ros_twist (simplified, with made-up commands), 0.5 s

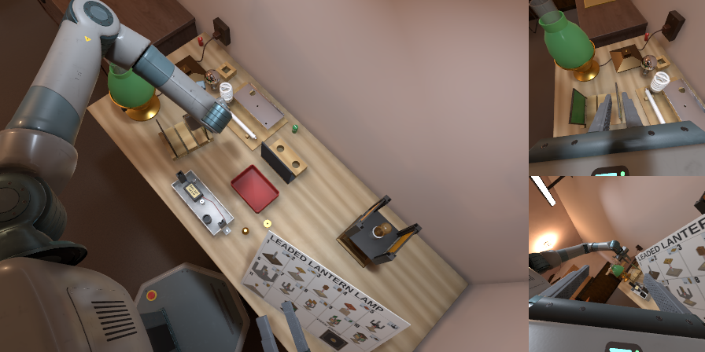R 366 -83 1093, 13 99 4, 51 -3 -86, 128. L 434 589 953, -6 64 -76, 100 9 0, 24. Base. Camera 334 -28 1927, 19 29 -94, 89 -46 3

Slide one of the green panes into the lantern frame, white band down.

right_twist: {linear: {x: 0.000, y: 0.000, z: 0.000}, angular: {x: 0.00, y: 0.00, z: 0.00}}
right_gripper: {position: 0.128}
left_twist: {linear: {x: -0.002, y: 0.027, z: -0.071}, angular: {x: 0.00, y: 0.00, z: 0.00}}
left_gripper: {position: 0.024}
cmd_vel: {linear: {x: 0.000, y: 0.000}, angular: {z: 0.000}}
